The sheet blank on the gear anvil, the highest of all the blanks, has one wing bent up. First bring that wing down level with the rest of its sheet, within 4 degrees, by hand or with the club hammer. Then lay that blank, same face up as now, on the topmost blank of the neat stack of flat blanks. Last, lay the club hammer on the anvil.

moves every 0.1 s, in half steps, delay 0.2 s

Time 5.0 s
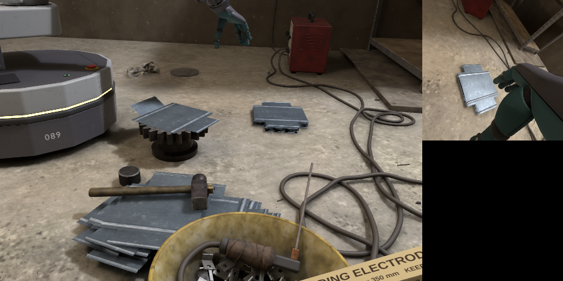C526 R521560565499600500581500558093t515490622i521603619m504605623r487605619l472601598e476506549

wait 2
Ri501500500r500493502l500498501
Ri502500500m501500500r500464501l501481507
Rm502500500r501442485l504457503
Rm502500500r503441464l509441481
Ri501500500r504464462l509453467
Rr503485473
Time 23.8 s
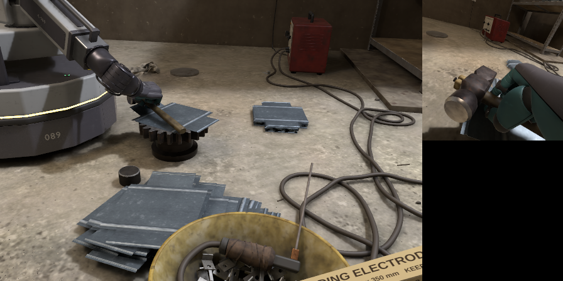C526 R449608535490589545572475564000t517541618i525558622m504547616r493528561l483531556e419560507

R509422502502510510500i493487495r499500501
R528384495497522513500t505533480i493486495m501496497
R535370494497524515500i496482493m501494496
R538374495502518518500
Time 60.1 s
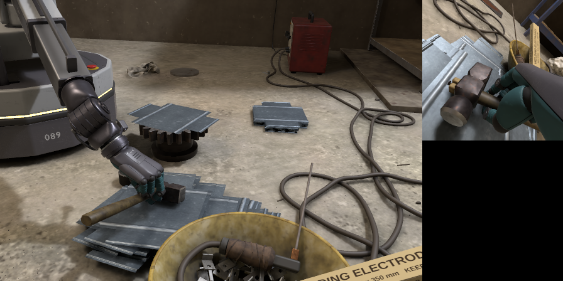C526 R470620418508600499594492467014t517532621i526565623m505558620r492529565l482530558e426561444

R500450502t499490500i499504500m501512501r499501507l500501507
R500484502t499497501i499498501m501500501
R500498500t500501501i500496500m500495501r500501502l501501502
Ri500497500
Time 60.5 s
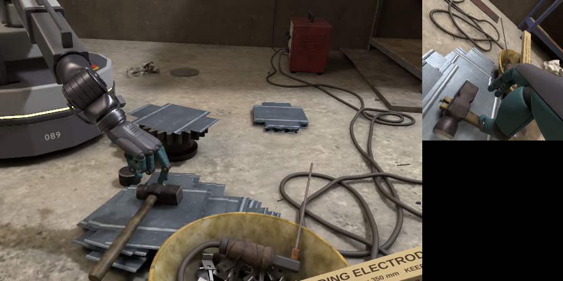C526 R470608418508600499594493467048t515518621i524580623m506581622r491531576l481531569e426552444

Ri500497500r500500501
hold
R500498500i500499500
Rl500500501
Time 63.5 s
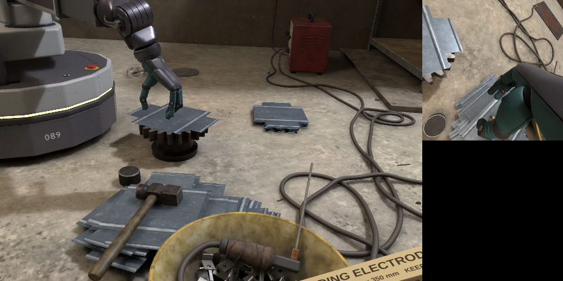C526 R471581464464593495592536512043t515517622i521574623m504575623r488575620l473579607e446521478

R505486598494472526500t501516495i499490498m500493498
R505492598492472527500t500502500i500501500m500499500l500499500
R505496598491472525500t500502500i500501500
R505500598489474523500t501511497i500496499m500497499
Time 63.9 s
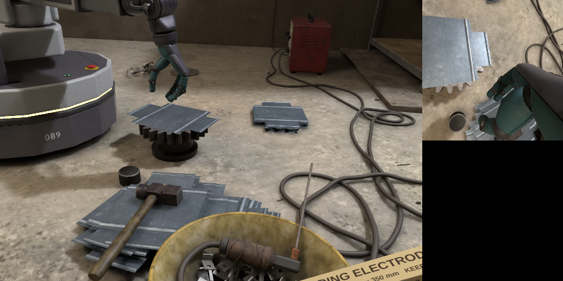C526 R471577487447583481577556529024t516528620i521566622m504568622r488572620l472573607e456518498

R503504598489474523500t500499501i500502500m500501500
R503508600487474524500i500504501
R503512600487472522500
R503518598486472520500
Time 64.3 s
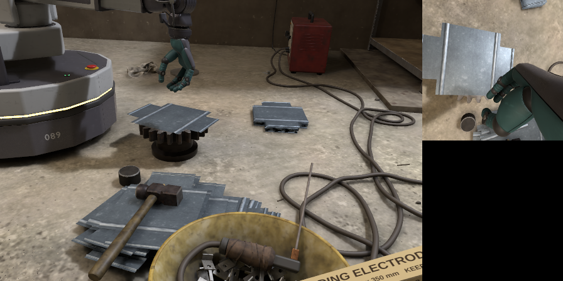C526 R471577504440572465562569537024t516530621i521567622m504569622r488572620l472573608e463520522

R501522598484474518500
R501526598481474517500
R501532598481472517500
R501536598481472517500
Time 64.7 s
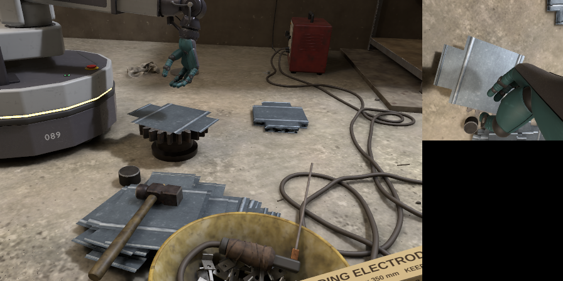C526 R471581527441555441541583538031t515525622i521571623m504570623r488572620l472573608e467527548

R501540598481474515500
R500546597480474513500
R499554593480474513500
R498562589481476515500
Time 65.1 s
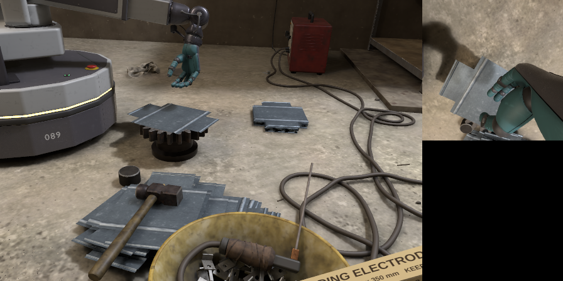C526 R472588545448541425525591532031t515525622i521571623m504571623r488572620l472573608e469538574

R497566585478478513500
R497568566478482513500
R495566540478486513500
R490562511476492512500
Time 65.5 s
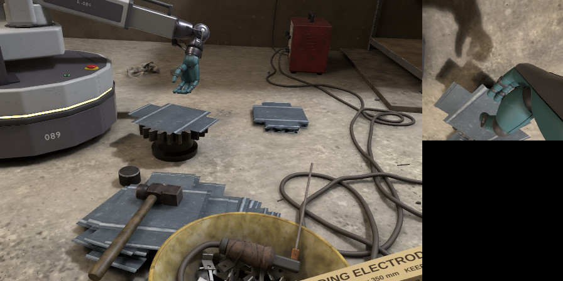C526 R471601564460522411511597520031t515525622i521571623m504571623r488572620l472573608e469556598

R486558485476498510500
R490544476481500508500
R494522485491500504500
hold
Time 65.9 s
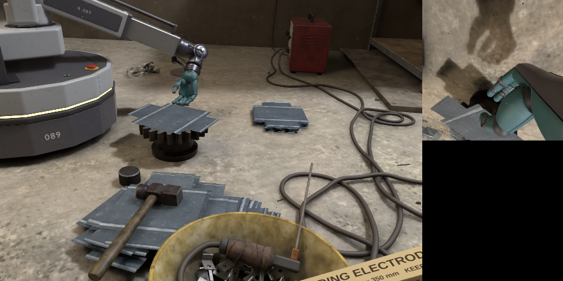C526 R469613564463502407501600502031t515525622i521571623m504571623r488572620l472573608e469574602

hold
hold
R494498483t500504500i500495500m500497500r500496500l500495500
R487498464t500506500i500493500m500496500r500494500l500494500
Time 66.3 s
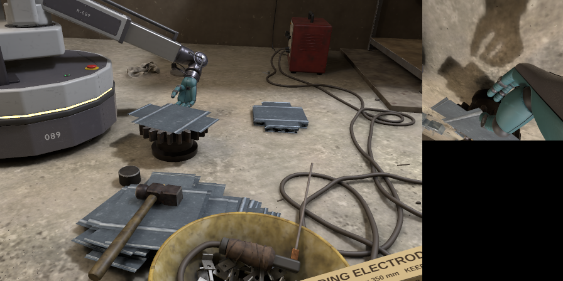C526 R469614563464500407500600500031t515525622i521571623m504571623r488572620l472573608e469575602

R486498456i500493499m500496500r500494500l500494500
R486498458t500505500i500493499m500496500r500494500l500494500
R484498459t500504500m500496500r500494500l500495500
R485498462t500504500m500496501r500494500l500495500
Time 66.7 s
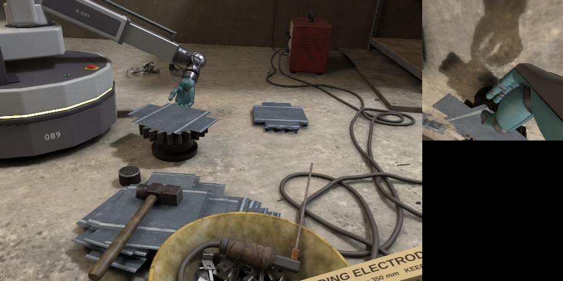C526 R466614556463500407500600500020t515530622i521563623m504566623r488565620l472567608e466574595

R490498476t500504500i500498500m500496501r500494500l500496500
Rt500504500i500496499m500495500r500494500l500496500
Rt500504500i500495499m500494500r500494500l500495500
Rt499505500m500494500r500495500l501495499
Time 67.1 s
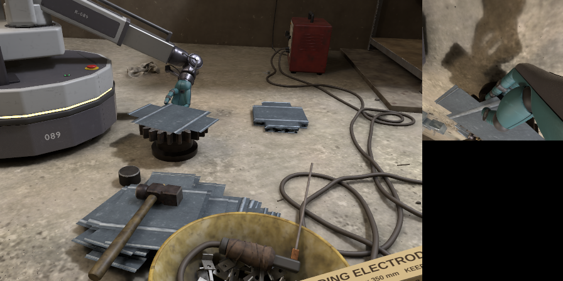C526 R464614549463500407500600500009t516536622i521558622m504560623r488557620l472560608e464573590

Rt499505500i500497499m500494500r500499499l501495499
Rt500505500i500497499m500495500
Rt502515493i499493497m500496497r500496498l500497500
Rt505530482i499485494m500492494l500502500
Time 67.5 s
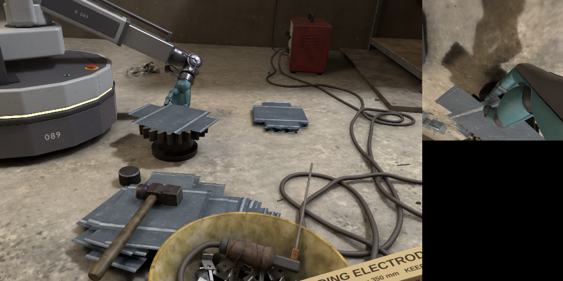C526 R464614549464500407500600500000t515539623i521554621m504554624r488555620l473554607e464574590

Rt507539472i499479490m501488492r501494498l501499500
Rr501494497l501497499
Rt506537474i498479490m501487494r501493497l500498500
Ri499478490
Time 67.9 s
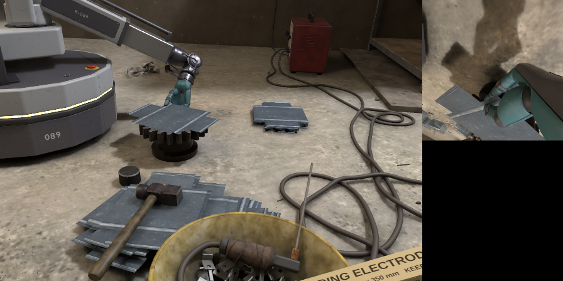C526 R464614549464500407500600500000t515542621i521553620m506554622r488554619l473554607e464574590

R500502502r501494498
Rl501498499
R502502500
hold
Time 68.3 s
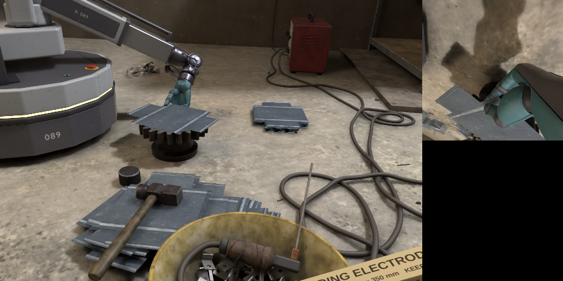C526 R464614549463500407500600500000t515541622i521552620m508553622r488553619l473554607e464574590

Rt507539473i499480490l500504501
hold
R500494500
R500480500497500497500m497488493l500499500
R498462500494500493500
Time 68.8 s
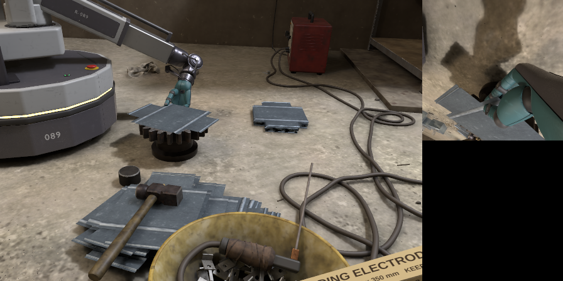C526 R464614549464500407500600500000t515541621i521552620m508553623r488553619l473557608e464573590

R498450500490498492500
R500440500488498491500r501494497l500498500
R500430500485496489500
R498422500483494490500t508539473i499481491l500498500
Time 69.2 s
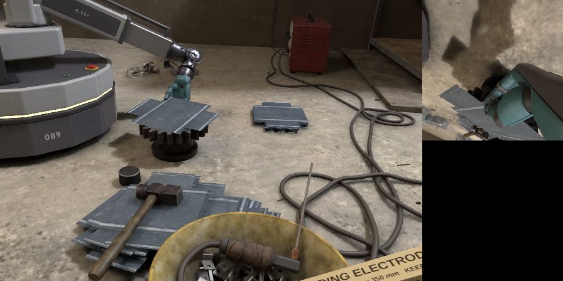C526 R464605549464497407505600495000t515541622i521552620m507553622r488554619l473556607e462566591

R498420500483494488500
R500436500486496491500
R500468500491498496500m498486493l500498500
hold
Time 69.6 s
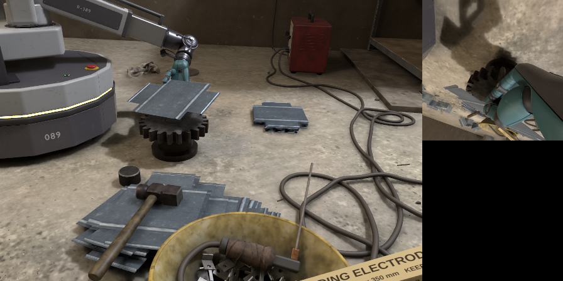C526 R464587549467490406514598485000t515541622i521552620m507554622r488554619l473554607e457555594

Rm499488494r500494498
Rm502490495r500495498l500499500
R512502505500492500500
R534504515500476502500
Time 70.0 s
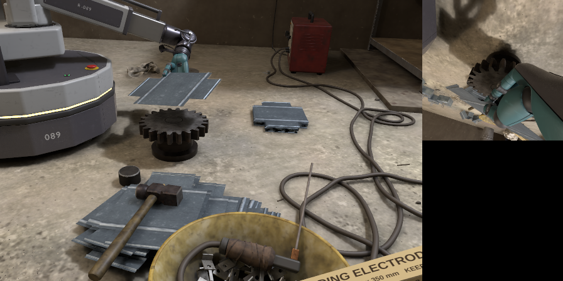C526 R464586549468489406514598484000t515541622i521552620m502554622r487554619l473552607e457555594

R550504519501466504500
R555504522503462505500
R555504522503460505500
R554504520501460506500
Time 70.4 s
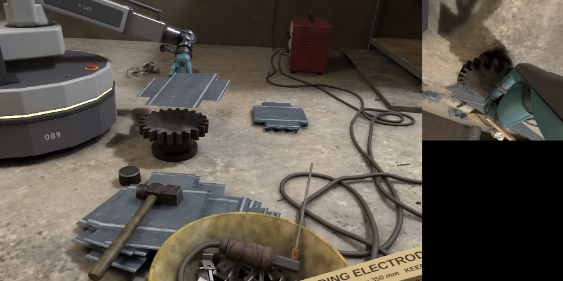C526 R474588553489491401514598490000t515541622i521552620m503554623r487554619l473552606e457555598

R554504520501462504500
R554504520503462503500
R554504520501460506500m502488494l500499500
R554504520501460506500
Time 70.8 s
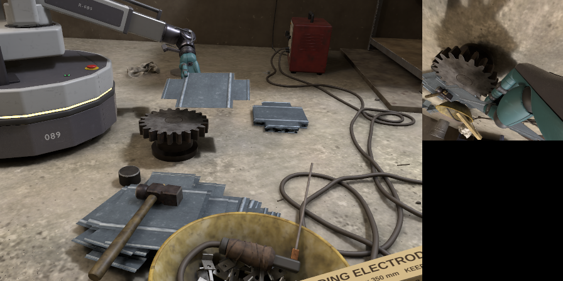C526 R486589557517494402512599496000t515541622i521552620m503554623r487554619l473552606e456554601

R556504518501460506500
R556504518499460504500m499486493l500499500
R556504518499460504500
R556504518499462506500
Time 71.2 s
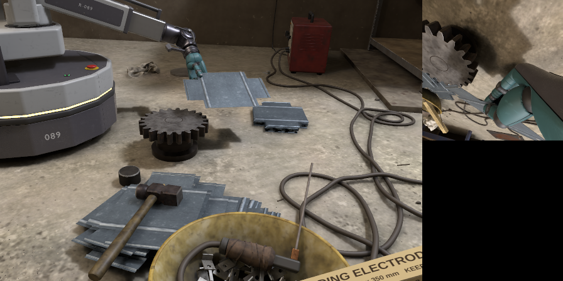C526 R498590561542497409508600500000t515541622i521552620m507554623r487554619l473551606e456554601

R555504516499462506500m501489494l500499500
R555504516499460504500
R555504516499460504500
R555504516497460505500
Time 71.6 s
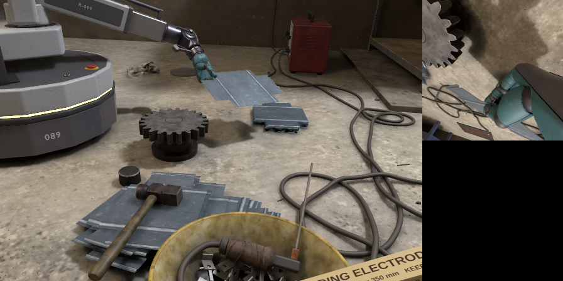C526 R512591566568500427502600502000t515541622i521552620m502554622r487554619l473550606e458554598

R558504517497460505500
R557504515497462505500
R557504515497462505500
R557502515497460505500
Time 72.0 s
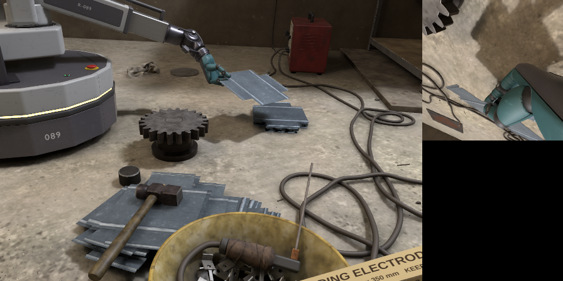C526 R523593570584502446497600500000t515541622i521552620m502554622r487554619l473550606e462555594

R559502515497460503500
R559502515497460503500
R559508513497464503500
R559514513497466503500
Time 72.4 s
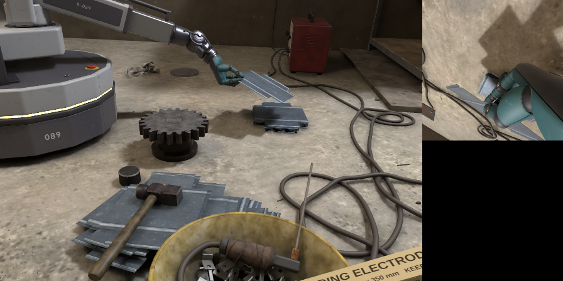C526 R538594574597506475493600495000t515541622i521552620m502554622r487554619l473550606e469555588

R559526515497470503500
R559538515498476500500
R553546514498482500500
R544550512499486502500
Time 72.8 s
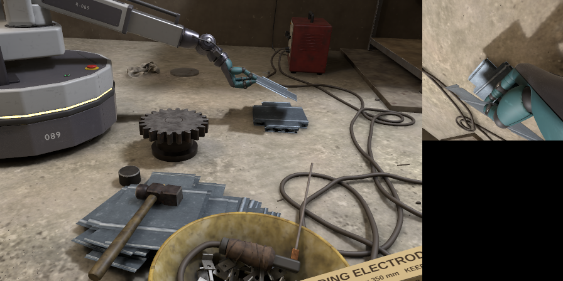C526 R550600578600508496492599491000t515541622i521552620m502554622r487554619l473550606e480559584

R529550508499490506500
R513548501500496508500t507539473r501496499l499500500
R501544496499500515500
R494542493498502519500
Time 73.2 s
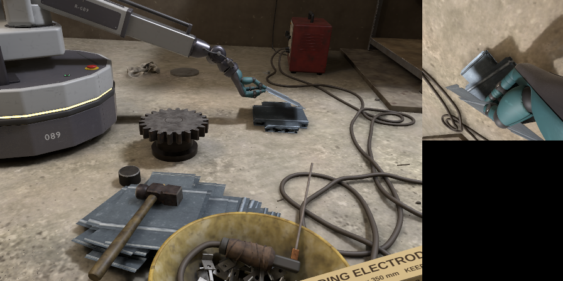C526 R557610580599512503489599489000t515541622i521552620m502554622r487554619l473550606e487568583

R492542494497502521500
R494542493497502523500
R497540495497502523500
R497536497497502521500i499478490l501500500
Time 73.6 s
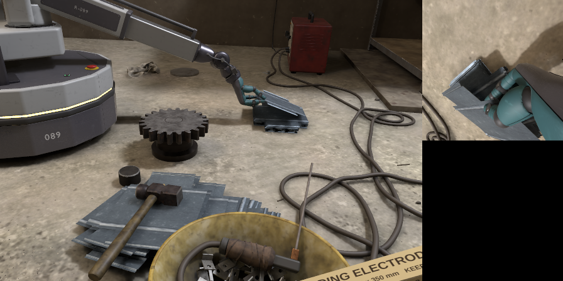C526 R556620579597525502475596487000t515542621i521553621m502553622r488552619l472550606e492571583

R498536499498504519500
R500536498498504519500i499476489m502491496
R500528498498502517500
Rt505538474r500499500l501498499
